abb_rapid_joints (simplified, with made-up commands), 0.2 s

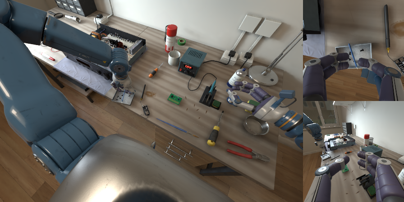R joints 149 25 127 -89 58 107, 518 -81 240, 41 90 -17, 91 -41 0, 19, tips 0 -18 145, 12 17 147, -12 18 147. L joints 158 53 131 92 55 -35, 396 373 54, 3 17 -98, 8 -98 -17, 19, tips 0 18 129, 12 -17 130, -12 -17 131. Torso joints 621. Camera 135 36 607, 44 27 -86, 51 -86 -1
T_ROB_R: MoveAbsJ [148.9,24.7,126.8,-89.1,57.6,107.3], v10, fine, tool0;
T_ROB_R: g_MoveTo 18.7;
T_ROB_R: Set_thumb [0.0,-18.2,145.5];
T_ROB_R: Set_index [11.5,17.5,146.7];
T_ROB_R: Set_middle [-11.5,17.7,146.7];
T_ROB_L: MoveAbsJ [158.2,52.9,131.4,92.0,54.7,-34.7], v10, fine, tool0;
T_ROB_L: g_MoveTo 18.6;
T_ROB_L: Set_thumb [0.0,18.3,129.2];
T_ROB_L: Set_index [11.5,-17.5,130.2];
T_ROB_L: Set_middle [-11.5,-17.3,130.8];
Set_torso [620.7];

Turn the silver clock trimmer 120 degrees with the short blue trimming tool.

T_ROB_R: MoveAbsJ [148.9,24.6,126.8,-89.0,57.7,107.3], v10, fine, tool0;
T_ROB_R: g_MoveTo 18.9;
T_ROB_R: Set_thumb [0.0,-18.9,145.2];
T_ROB_R: Set_index [11.5,18.2,146.2];
T_ROB_R: Set_middle [-11.5,18.4,146.2];
T_ROB_L: MoveAbsJ [158.3,53.7,127.9,98.1,54.9,-33.2], v150, fine, tool0;
T_ROB_L: g_MoveTo 23.8;
T_ROB_L: Set_thumb [0.0,21.3,129.2];
T_ROB_L: Set_index [11.5,-20.4,130.2];
T_ROB_L: Set_middle [-11.5,-20.3,130.8];
